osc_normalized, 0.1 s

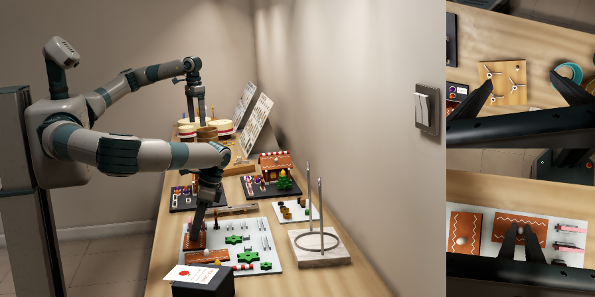R 458 -395 32, -34 4 -94, 11 99 0, 15. L 553 450 226, 0 0 -100, -28 96 0, 128. Base. Camera 411 -1873 643, 10 97 -23, 99 -13 -8

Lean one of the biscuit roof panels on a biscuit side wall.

[0.004, 0.000, 0.044, 0.000, 0.000, 0.000, 0.81, 0.000, 0.000, 0.000, 0.000, 0.000, 0.000, -1.00, 0.000, 0.000, 0.000]
